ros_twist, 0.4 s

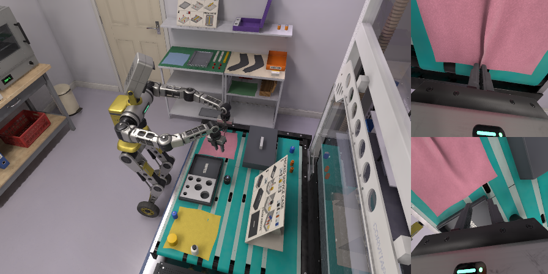R 627 -119 101, 18 6 -98, 93 -34 15, 36. L 618 146 13, -1 0 -100, -100 8 1, 5. Base. Camera 826 -1231 1370, -18 68 -71, 98 21 -4

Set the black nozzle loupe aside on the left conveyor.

right_twist: {linear: {x: -0.051, y: 0.113, z: -0.043}, angular: {x: -0.18, y: 0.39, z: 0.62}}
right_gripper: {position: 0.036}
left_twist: {linear: {x: 0.000, y: 0.000, z: 0.000}, angular: {x: 0.00, y: 0.00, z: 0.00}}
left_gripper: {position: 0.007}
cmd_vel: {linear: {x: 0.000, y: 0.000}, angular: {z: 0.000}}
